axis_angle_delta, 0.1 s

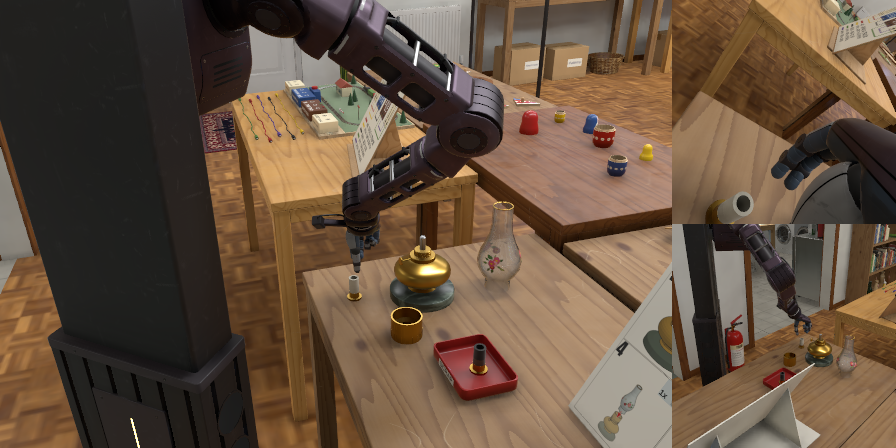R 345 -125 92, 0 0 -100, 92 39 0, 38, tips 13 14 105, 20 65 106, 5 65 105, -8 34 55, -18 33 50. Base. Camera -606 -555 684, 80 40 -44, 42 -90 -5

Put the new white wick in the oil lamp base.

position: 0.0 0.0 -0.1; gripper: 3.8; thumb: 0.0 0.0 0.0; index: 0.0 0.0 0.0; middle: 0.0 0.0 0.0; ring: 0.0 0.0 0.0; little: 0.0 0.0 0.0
base: 0.0 0.0 0.0
